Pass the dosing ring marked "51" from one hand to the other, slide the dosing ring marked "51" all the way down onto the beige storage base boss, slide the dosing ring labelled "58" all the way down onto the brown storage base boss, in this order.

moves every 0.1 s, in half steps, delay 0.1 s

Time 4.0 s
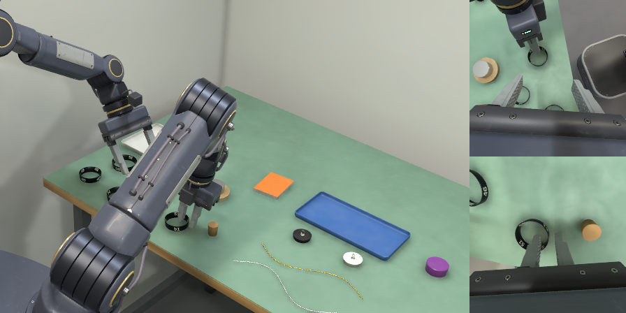C531 R492762606485599508587517454021e498651543 L464732620541584464422512438078e389644595

R497508500
hold
hold
R499498499500500500478
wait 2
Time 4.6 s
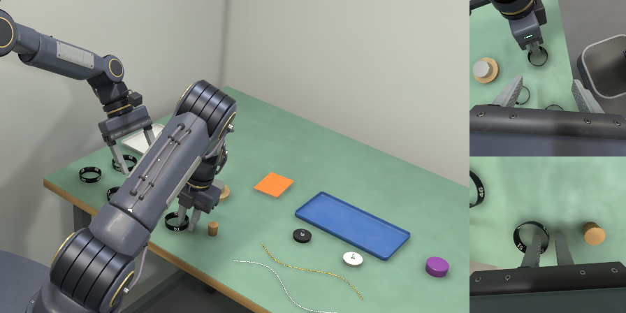C531 R492763606485599508587517454021e498652544 L464732620541584464422512438078e388644595

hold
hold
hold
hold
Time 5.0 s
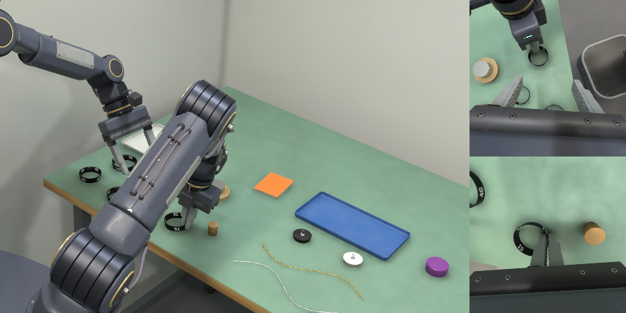C531 R492763606485599508587517454003e498652544 L464732620541584464422512438078e388644595

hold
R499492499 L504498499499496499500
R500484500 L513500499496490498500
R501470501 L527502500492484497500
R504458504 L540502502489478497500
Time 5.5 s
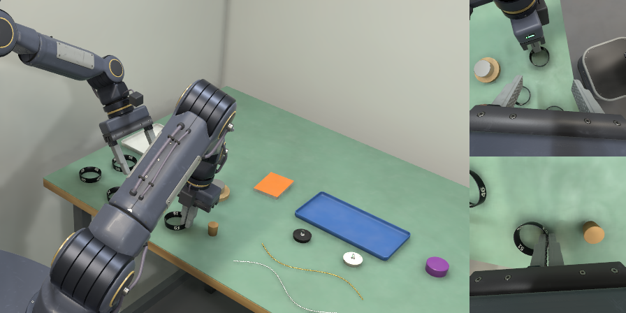C531 R492761607485599508587517454003e498651543 L466732620543583464425511434078e389645595

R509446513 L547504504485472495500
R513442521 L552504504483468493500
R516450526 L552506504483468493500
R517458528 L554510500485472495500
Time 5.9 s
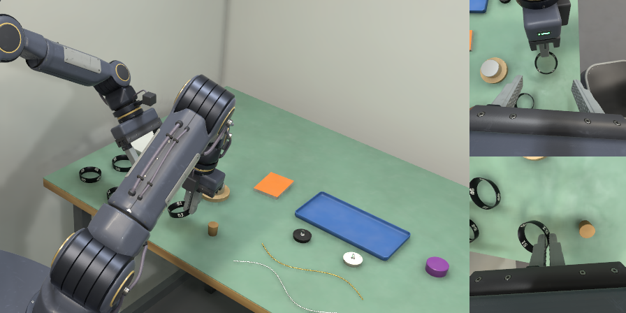C531 R494751610485599508587517454003e497648541 L476733621553577465441505420078e393649597

R514472522 L548516497489478497500
R508482515 L540520494493484498500
R504492507 L527516492497490497500
L517512492
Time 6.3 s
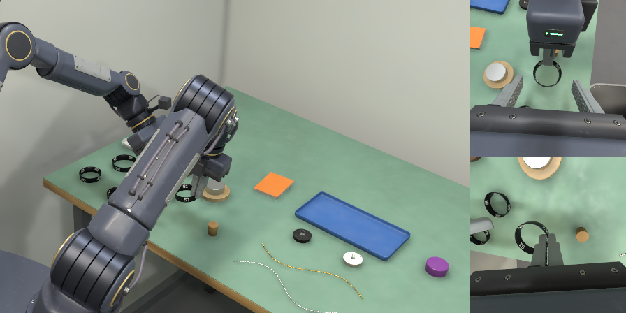C531 R497745614485599508587517454002e497649542 L486737620560574468453500412078e398653598

R499498499 L506508495
hold
hold
L499498499
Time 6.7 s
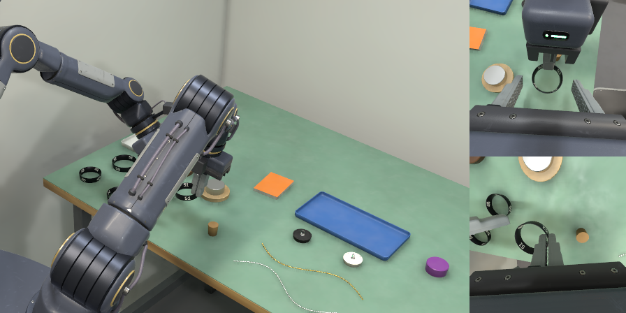C531 R497745615485599508587517454002e497649542 L487739620561573469454500411078e398653598

hold
L501502499
L503508497
L507516493
L512520492
L513522491
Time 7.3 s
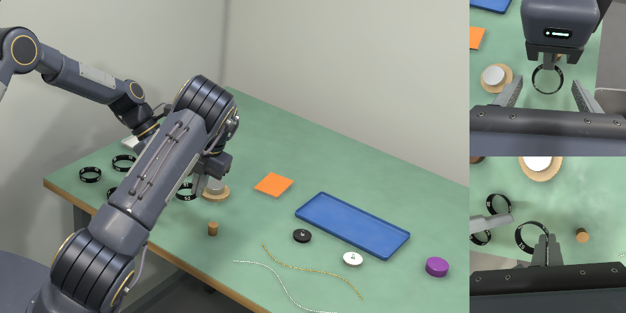C531 R497745615485599508587517454002e497649542 L488741619561573469454500411078e400655599

L515522489
L512516492
L507510493
L503504497
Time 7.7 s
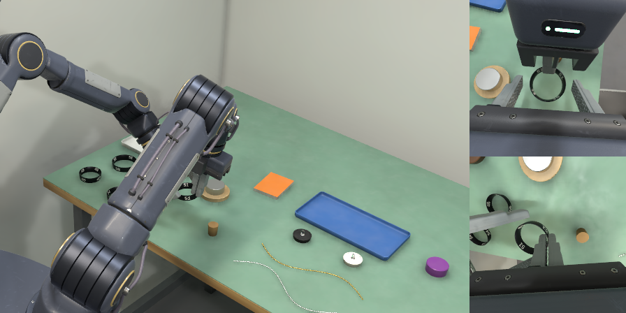C531 R497745615485599508587517454002e497649542 L491745618561573469454500411078e402658599

hold
hold
L499498499500500500469
hold
hold
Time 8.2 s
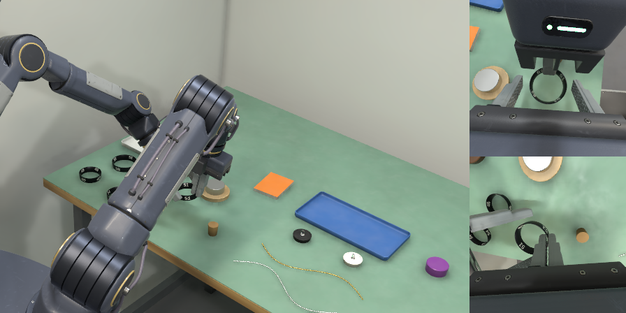C531 R497745615485599508587517454002e497649542 L492746618561573469454500411078e402658599

hold
hold
hold
hold
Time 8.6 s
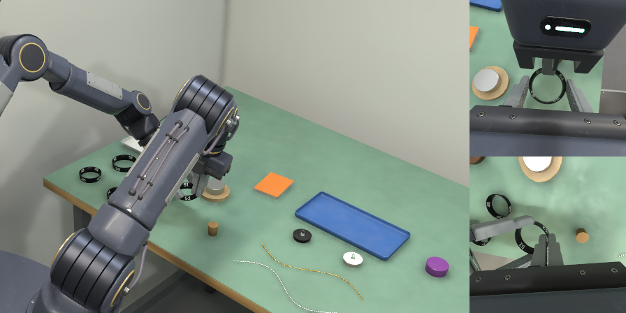C531 R497745615485599508587517454002e497649542 L492746617560573468454500411058e402658599

hold
R499498499500500500516
hold
hold
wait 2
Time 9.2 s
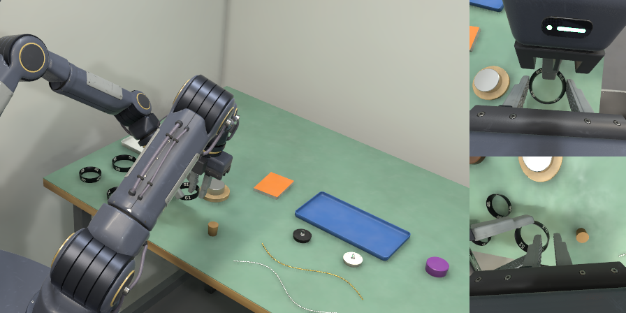C531 R497745615485599508587517454018e497649542 L492746618561573469454500411058e402658599

hold
R500494497
R500488497
R499476490
R495464480
R486458464 L501498501500498500500
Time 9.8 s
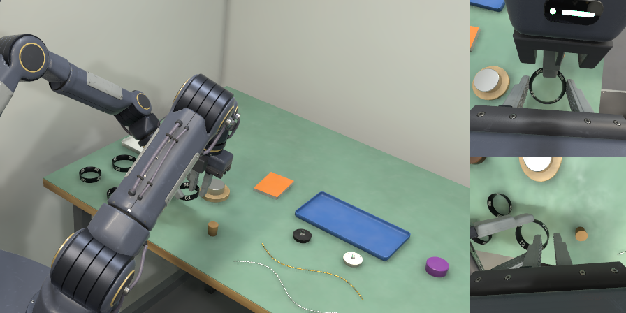C531 R497742614485599508587517454018e497646539 L492746618561573469454500411058e402658599

R473462443 L505498509500494500500
R471472440 L513498521500488500500
R474482450 L521498532500480500500
R483490469 L530498546500472500500
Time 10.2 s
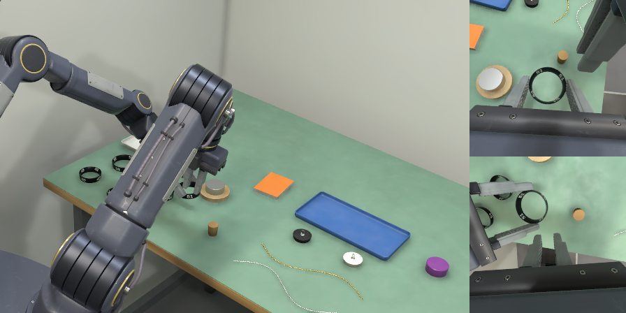C531 R493736604485599508587517454018e495638532 L493746620562573471458500409058e403659599

L538498554501468499500
L539498559501464499500
L538498560500464500500
L537498559500466500500
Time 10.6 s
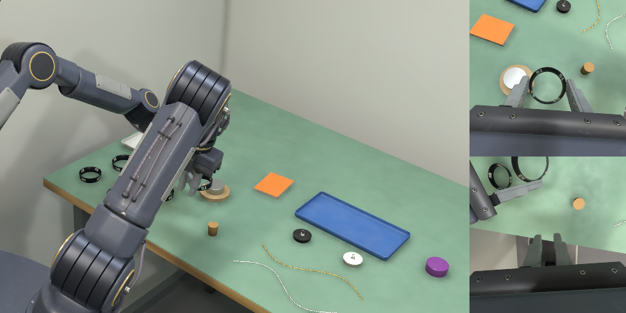C531 R491735601485599508587517454018e495636529 L502746632567573487481500402058e410663598

L534502550501470499500
L526510538501474499500
L516516526501482499500
L508518515500490500500
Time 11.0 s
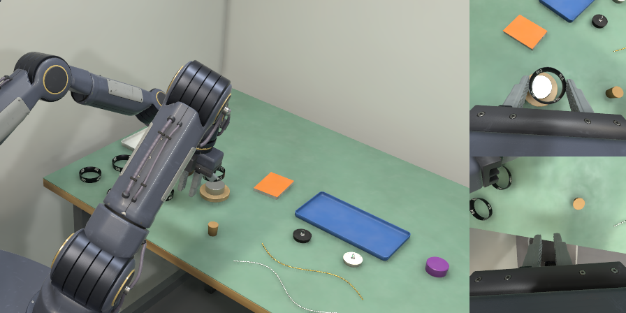C531 R491735601485599508587517454018e495636529 L508747642568573501501500400058e416668596

L501516504
L499508501
hold
L497500497
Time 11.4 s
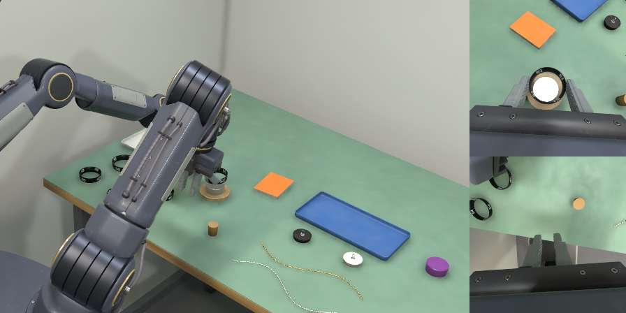C531 R491735601485599508587517454018e495636529 L509750644568573503504500400058e417670596

hold
hold
L500508500
L499518501
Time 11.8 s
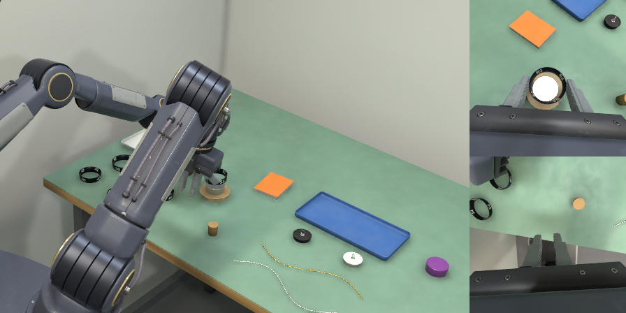C531 R491735601485599508587517454018e495636529 L509750643568573502504500400058e417670596

L499522501
L499516501
L499520499
L499522499
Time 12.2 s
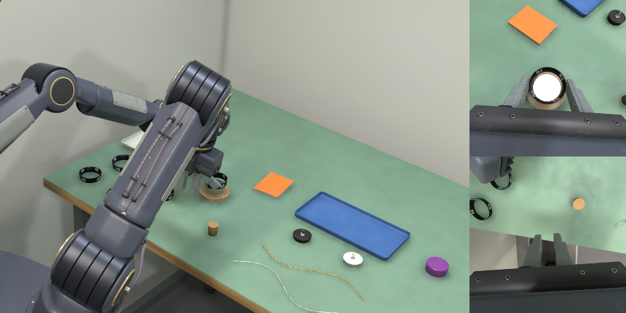C531 R491735601485599508587517454018e495636529 L509754644568573502504499400058e417673597

L499520499
L497516497
L497508497
hold
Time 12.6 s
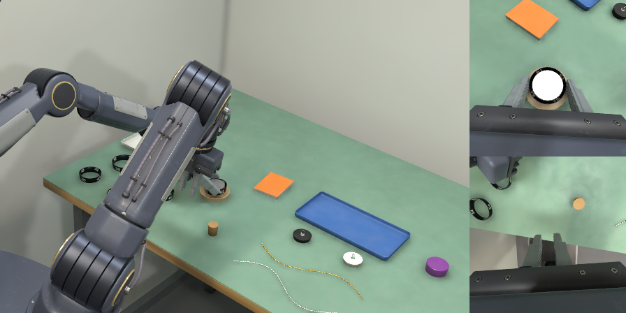C531 R491735601485599508587517454018e495636529 L509759644568573502504500400058e417676598

hold
L499500499500500500512
L499498499500500500516
hold
hold
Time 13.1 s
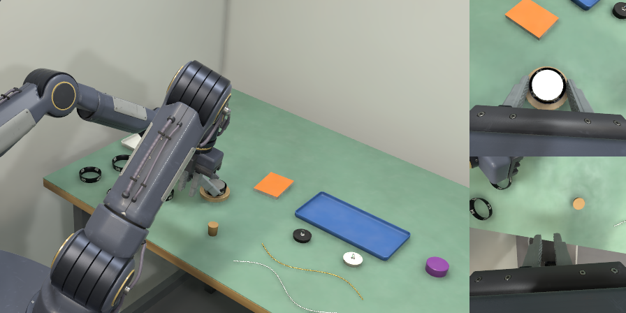C531 R491735601485599508587517454018e495636529 L509759644568573503504500400065e417676598

hold
L496494498
L497486500
L497476500
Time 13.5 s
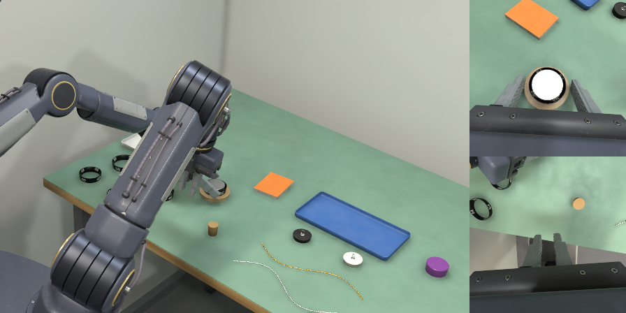C531 R491735601485599508587517454018e495636529 L509759644568573503504500400074e417676598

L492464500
L480456505500498500511
L458458513500494500500
L437468522500492500500
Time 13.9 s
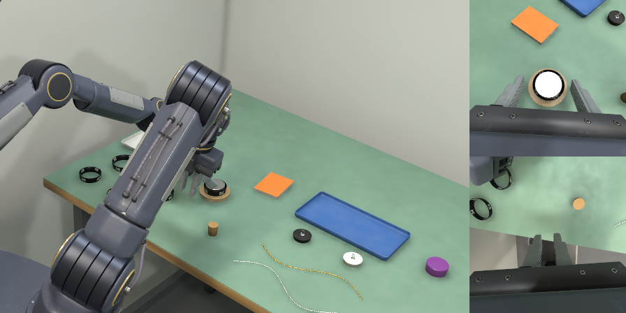C531 R491735601485599508587517454018e495636529 L505751645568573504506500400074e414668598

L415484531500490500500
L403496536500490500500
L396502537500490500500
L395502538500488500500
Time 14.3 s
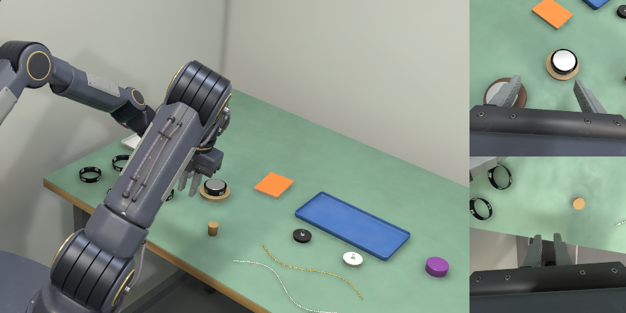C531 R491735601485599508587517454018e495636529 L486749652568573509513500401085e400661602

L395502538500488500500
L395502538500488500500
L395502538500488500500
L396502537500488500500
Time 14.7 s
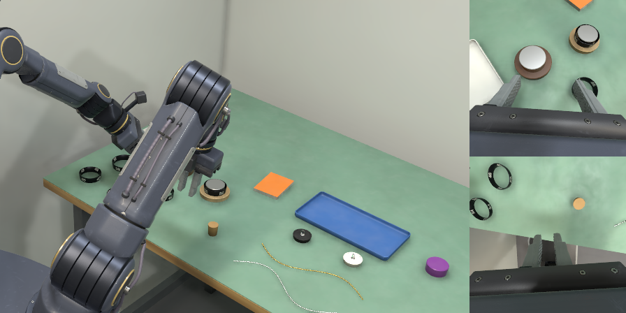C531 R491735601485599508587517454018e495636529 L465750661567573515522500402085e386657605

L403506533499490501500
L412512531499490501500
L431520525500492500500
L452528516
